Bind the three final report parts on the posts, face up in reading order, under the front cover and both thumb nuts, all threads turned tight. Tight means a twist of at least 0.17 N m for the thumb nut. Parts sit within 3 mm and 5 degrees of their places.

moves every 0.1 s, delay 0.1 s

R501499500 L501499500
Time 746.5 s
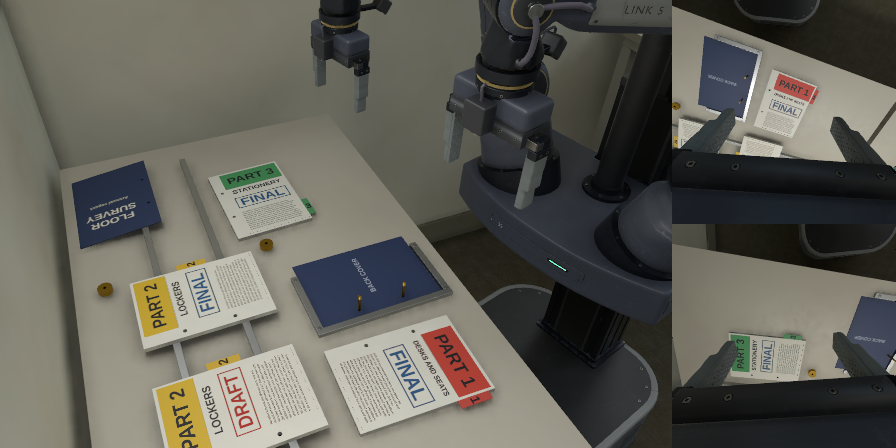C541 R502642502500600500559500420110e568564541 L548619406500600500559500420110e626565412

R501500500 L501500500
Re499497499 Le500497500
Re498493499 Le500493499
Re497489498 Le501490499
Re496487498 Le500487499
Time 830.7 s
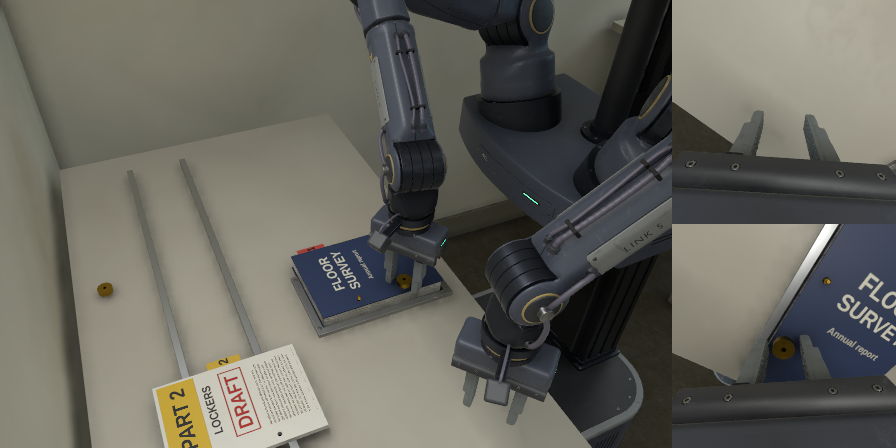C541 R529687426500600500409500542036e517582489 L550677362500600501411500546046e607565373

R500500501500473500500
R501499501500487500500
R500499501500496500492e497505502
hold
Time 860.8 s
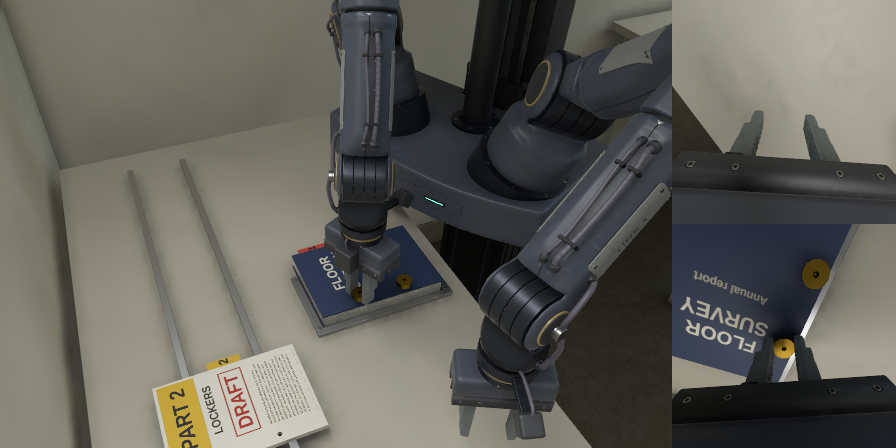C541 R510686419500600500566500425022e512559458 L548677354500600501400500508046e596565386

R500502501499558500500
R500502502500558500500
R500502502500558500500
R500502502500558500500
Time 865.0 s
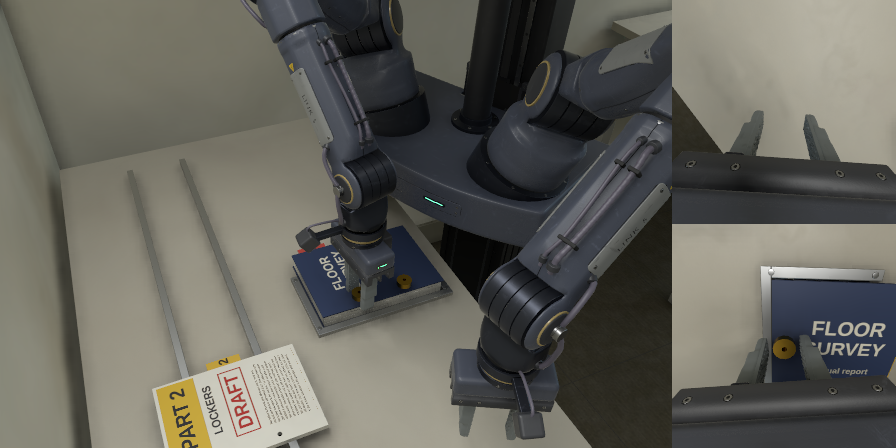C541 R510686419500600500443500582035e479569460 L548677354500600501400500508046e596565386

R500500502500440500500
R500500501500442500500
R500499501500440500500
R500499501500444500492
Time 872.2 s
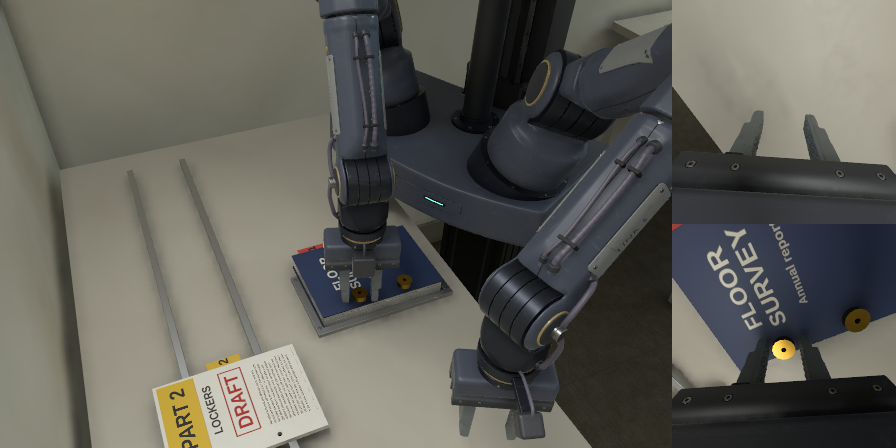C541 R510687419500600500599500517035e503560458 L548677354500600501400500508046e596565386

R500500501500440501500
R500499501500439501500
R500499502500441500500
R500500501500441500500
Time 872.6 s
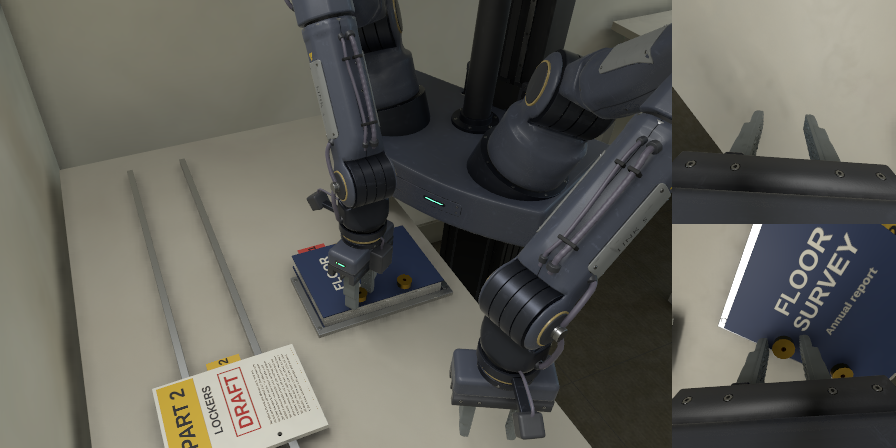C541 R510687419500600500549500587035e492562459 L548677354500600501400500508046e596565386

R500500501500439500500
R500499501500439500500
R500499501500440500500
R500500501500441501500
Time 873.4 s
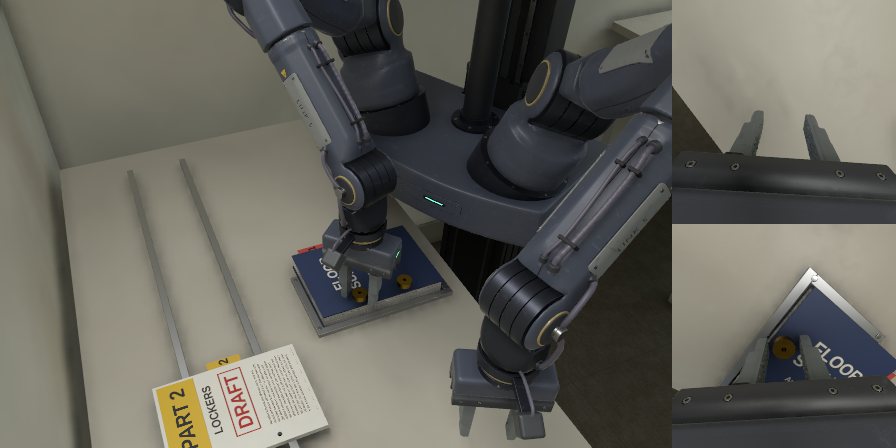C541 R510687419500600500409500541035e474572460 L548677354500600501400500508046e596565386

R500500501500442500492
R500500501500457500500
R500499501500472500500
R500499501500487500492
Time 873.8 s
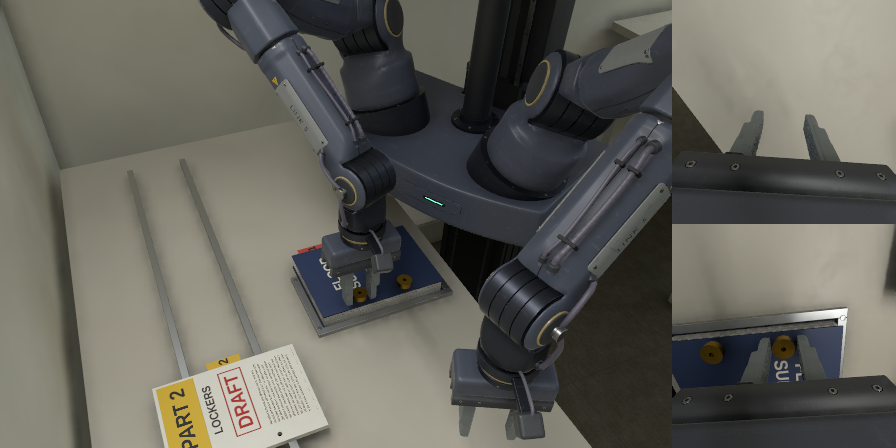C541 R510687419500600500409500459027e468577461 L548677354500600501400500508046e596565386

hold
R500500501500500500492
hold
R500500501500500500500
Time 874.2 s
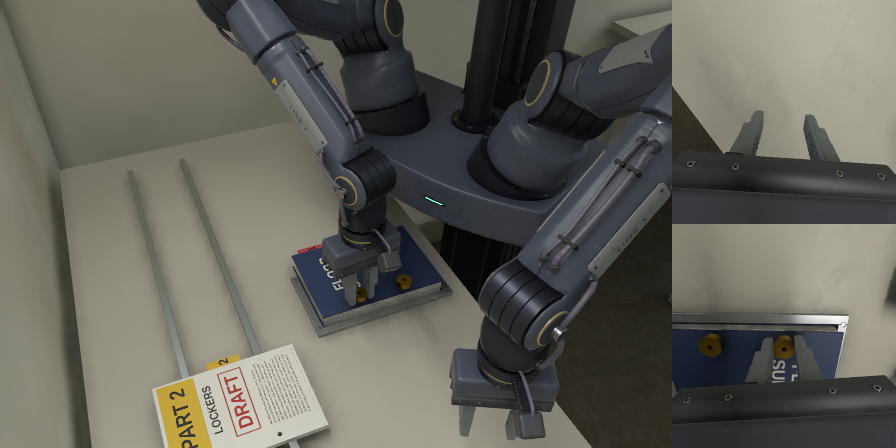C541 R510687419500600500412500452022e467578461 L548677354500600501400500508046e596564386

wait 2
R500500502500525500500
R500500502500550500500
R500500502500559500500
R500500502500559500500
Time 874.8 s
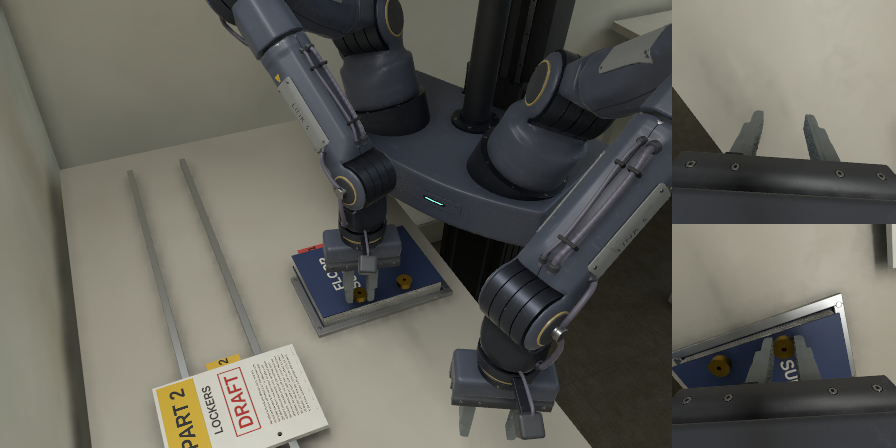C541 R510687419500600500400500496022e470576461 L548677354500600501400500508046e596565386

R500500502500560500500
R500500502499560500500
R500500502499560500500
R500500502500560500500
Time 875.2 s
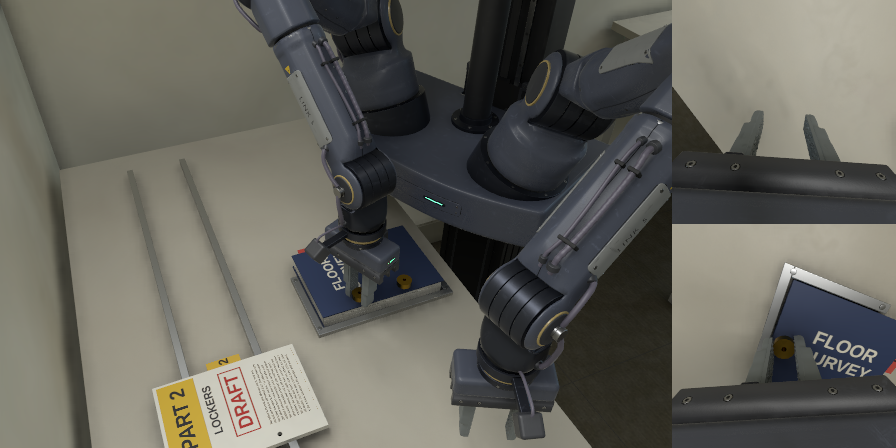C541 R510687419500600500434500575022e477570460 L548677354500600501400500508046e596565386

R500500502500561500500
R500500502500560500500
R500500502500560500500
R500500502500561500500
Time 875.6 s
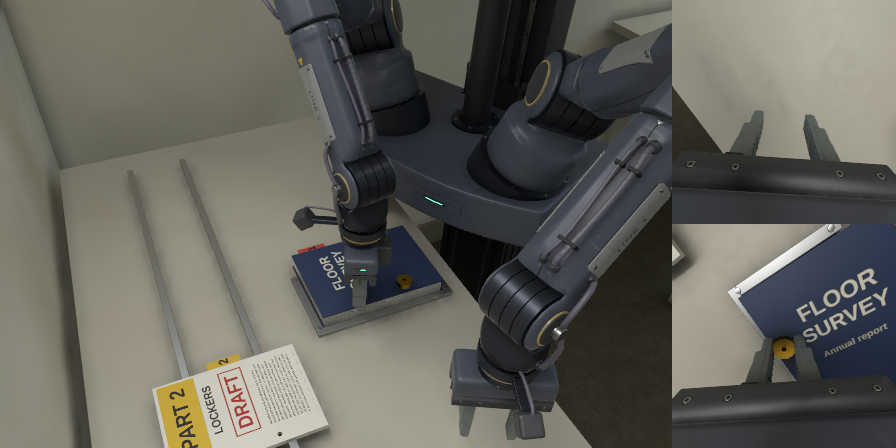C541 R510687419500600500517500599022e486565459 L548677354500600501400500508046e596565386

R500500502499560500500
R500500502499561500500
R500500502500561500500
R500500502500560500500
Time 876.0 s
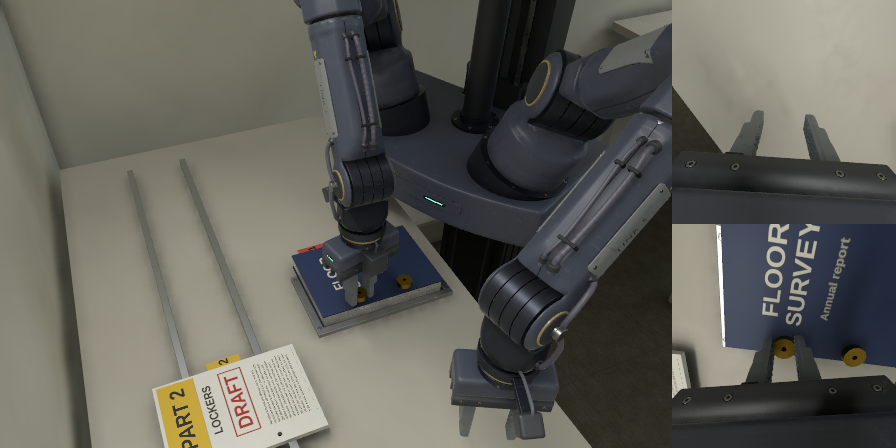C541 R510687419500600500587500549022e496562458 L548677354500600501400500508046e596565386

R500500502500560500500
R500500502500560500500
R501500502500559500500
R501500502500561500500
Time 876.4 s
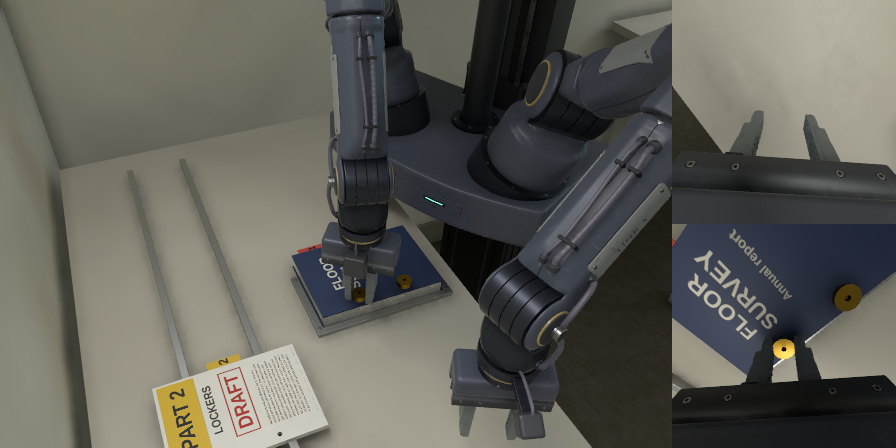C541 R510687419500600500593500463022e506560458 L548677354500600501400500508046e596564386

R501500502500559500500
R501500502500559500500
R501500502500559500500
R501500502500561500500
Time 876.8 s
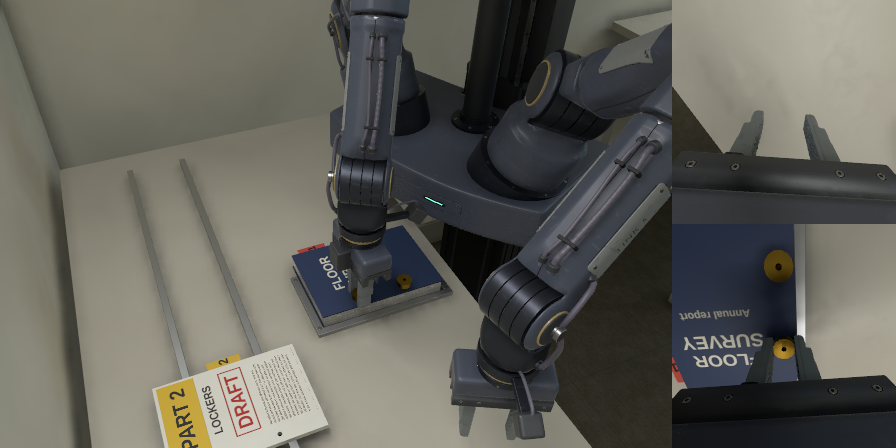C541 R510687419500600500530500405022e517560457 L548677354500600501400500508046e596564386

R501500502500561500500
R501500502500559500500
R501500502500559500500
R501500502500560500500
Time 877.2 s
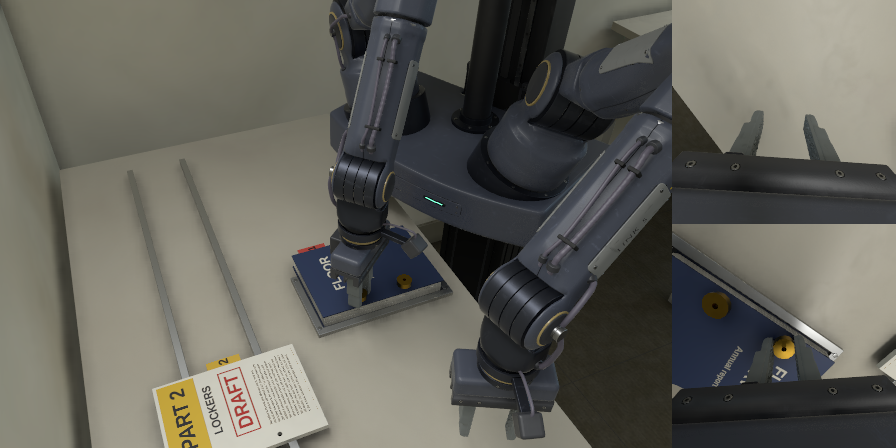C541 R510687419500600500444500417022e528562457 L548677354500600501400500508046e596564386

R501501502500560500500
R501501502500558500513
R501500502500544500500
R501500502500528500500
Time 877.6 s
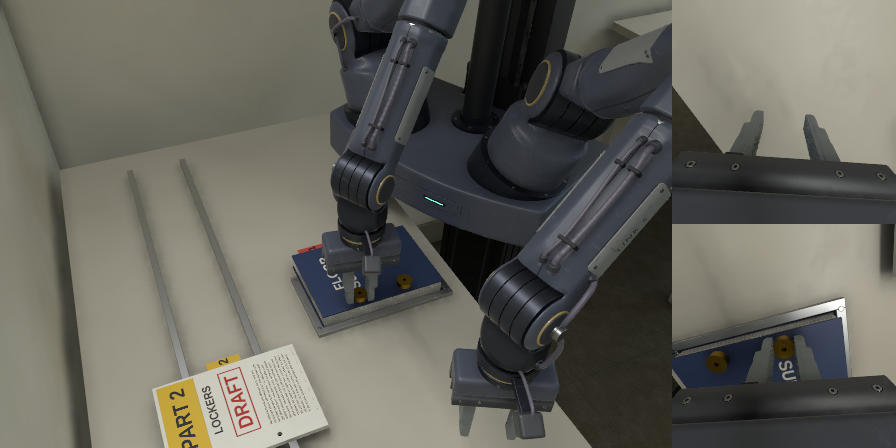C541 R510687419500600500401500487022e539566457 L548677354500600501400500508046e596564386

R500500502500513501500
hold
R500500501500500500500
hold
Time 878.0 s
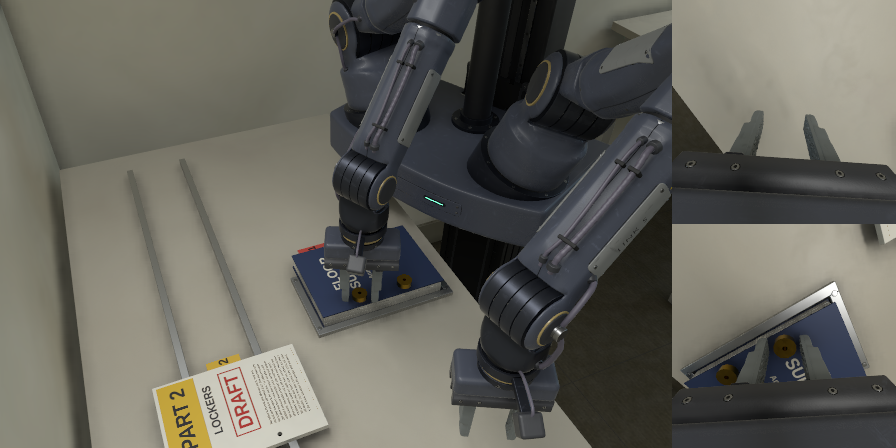C541 R510687419500600500400500505035e542567457 L548677354500600501400500508046e596565386

hold
hold
R500499501500475500500
R499499501500450500500
R499499501500441500500
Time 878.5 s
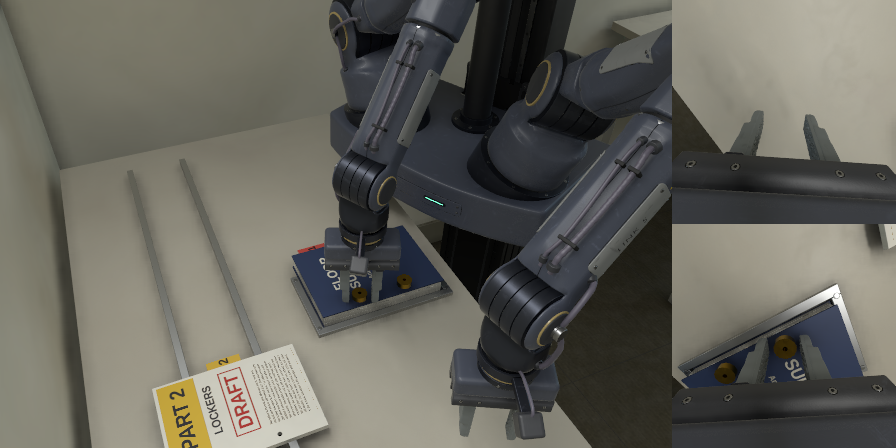C541 R511687419500600500400500491035e540567457 L548677354500600501400500508046e596565386

R500499501500439500500
R500499501500440500500
R500499501500439500500
R500499501500440500500
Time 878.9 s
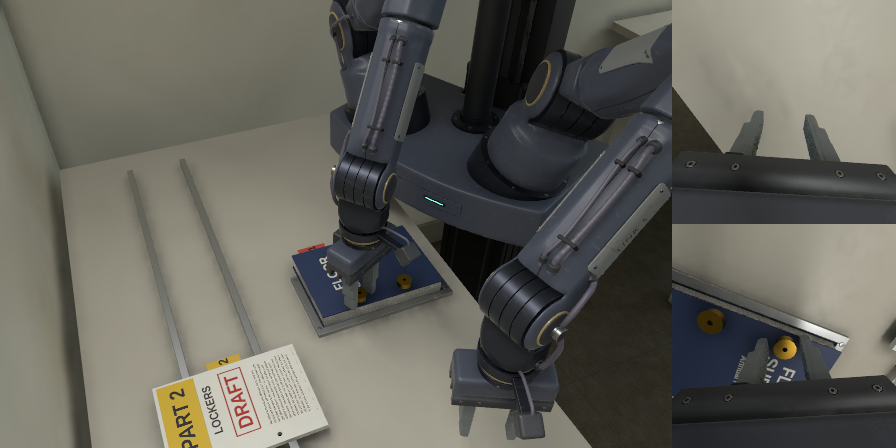C541 R510687419500600500444500417035e529562457 L548677354500600501400500508046e596565386

R500499501500439500500
R500500502500440500500
R500499501500440500500
R500499501500440500500
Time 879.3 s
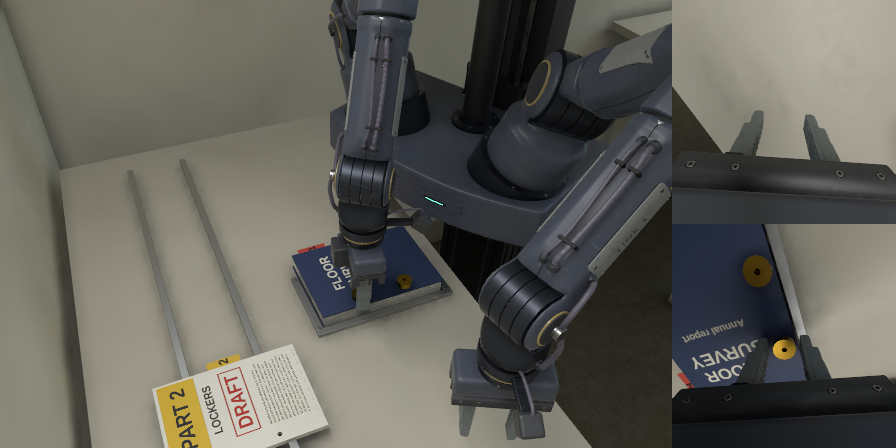C541 R510687419500600500529500404035e519560457 L548677354500600501400500508046e596565386

R500499501500440500500
R500500501501441500500
R500500501501440500500
R499499501500440500500
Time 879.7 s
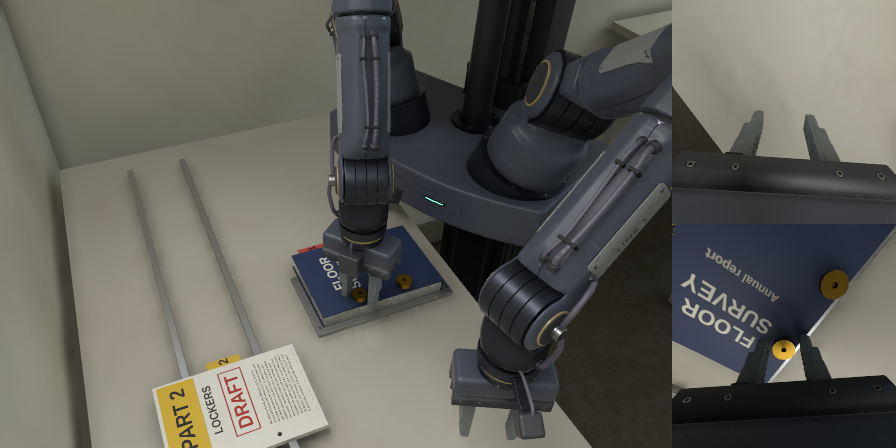C541 R510687419500600500593500462035e508560457 L548677354500600501400500508046e596565386

R499499501500441500500
R500499502500440500500
R500499501500439500500
R500499501500439500500
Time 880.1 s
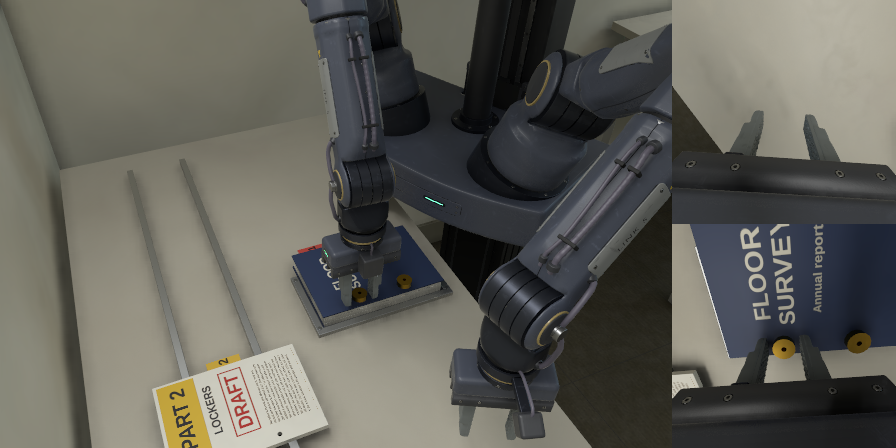C541 R510687419500600500588500548035e497561458 L548677354500600501400500508046e596565386

R500500501500440500500
R500500502500441500500
R500500501500441500500
R500499501500440500500
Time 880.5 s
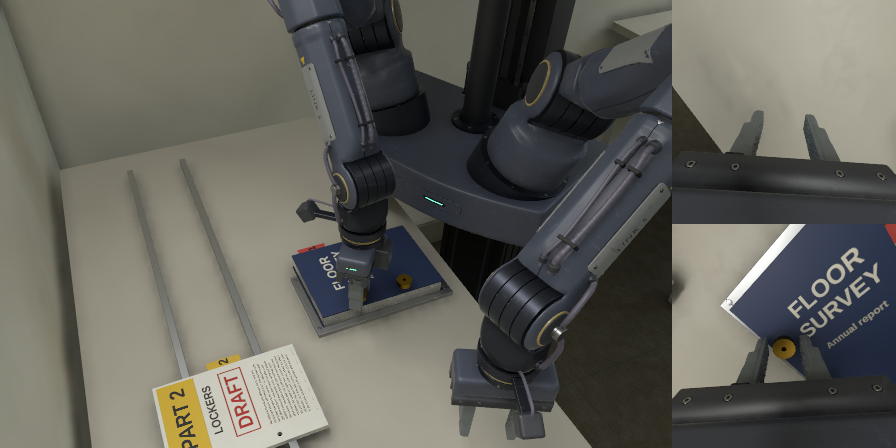C541 R510687419500600500517500599035e486565459 L548677354500600501400500508046e596565386

R500499501500441500500
R500500501500439500500
R500500501500440500500
R500499501500440500500
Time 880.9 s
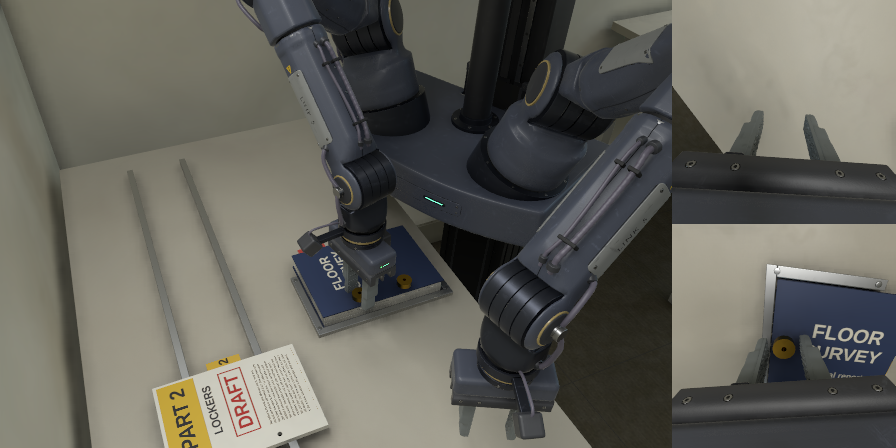C541 R510687419500600500443500582035e477570460 L548677354500600501400500508046e596565386

R500499502500439500500
R500500502500440500500
R500500501500443500492
R500500501500456500500
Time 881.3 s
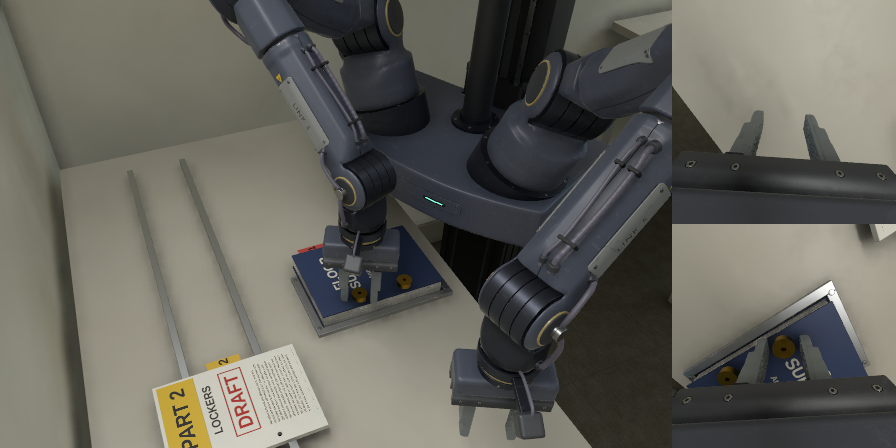C541 R510687419500600500400500508035e470576461 L548677354500600501400500508046e596564386

R500500501500472500500
R500499501500487500492
R500499501499496500492
hold
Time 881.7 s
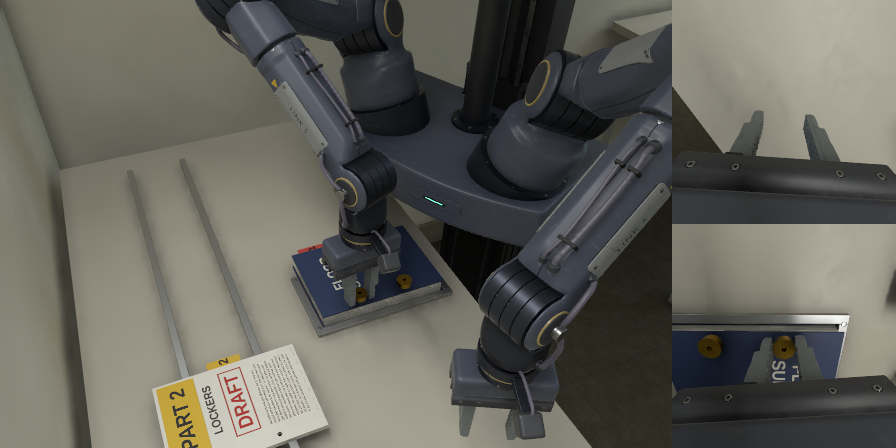C541 R510687419500600500412500452025e467579461 L548677354500600501400500508046e596565386

hold
R500499501500500500492
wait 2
R500499501500524500500
R500499501500547500500
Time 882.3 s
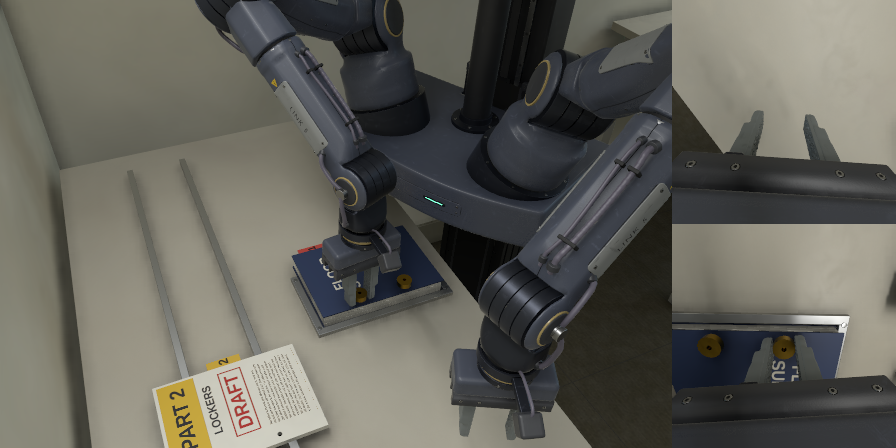C541 R510687419500600500412500452024e467579461 L548677354500600501400500508046e596564386

R500499501500555500500
R500499501500555499500
R500499501499557500500
R500499501499557500500
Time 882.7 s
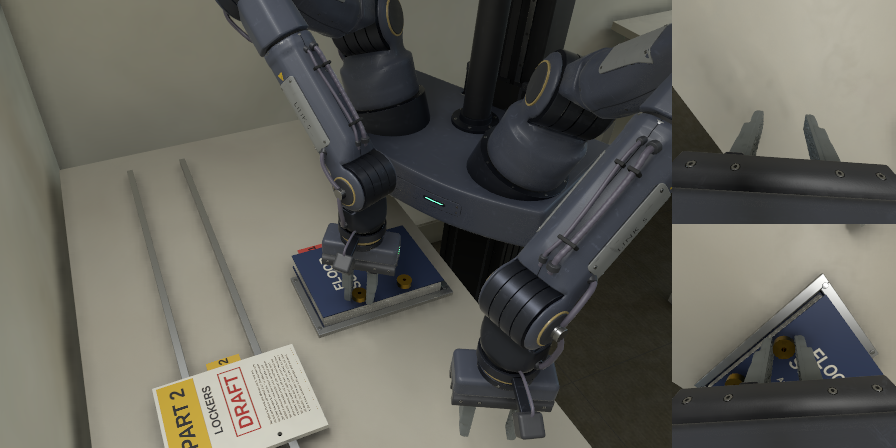C541 R510687419500600500406500534024e472574461 L548677354500600501400500508046e596565386

R500499501500555500500
R500499501500557500500
R500499501499558500500
R500499501499556500500
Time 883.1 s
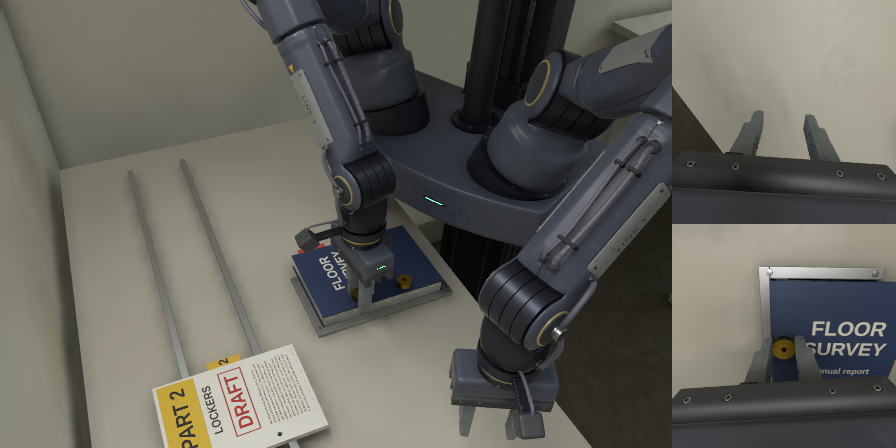C541 R510687419500600500462500593024e479569460 L548677354500600501400500508046e596565386

R500499501500556500500
R500499501500555500500
R500499502499556500500
R500499502499556500500
